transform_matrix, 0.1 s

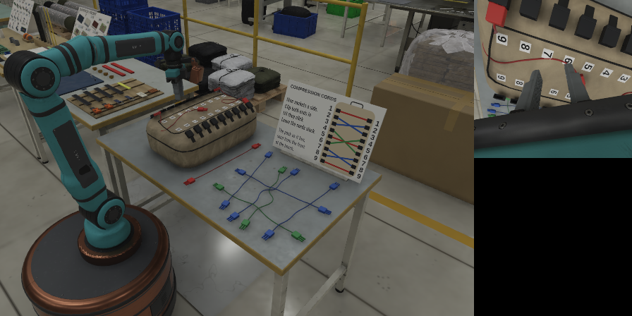R 465 189 232, 3 -11 -99, 59 80 -7, 34. Camera 107 -1217 884, 34 76 -56, 91 -41 0
matrix: -0.805 0.593 0.034 0.465 0.586 0.802 -0.113 0.189 -0.094 -0.072 -0.993 0.232; gripper: 0.034

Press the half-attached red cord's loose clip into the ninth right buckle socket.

matrix: -0.884 0.467 0.000 0.532 0.467 0.884 -0.007 0.179 -0.003 -0.006 -1.000 0.211
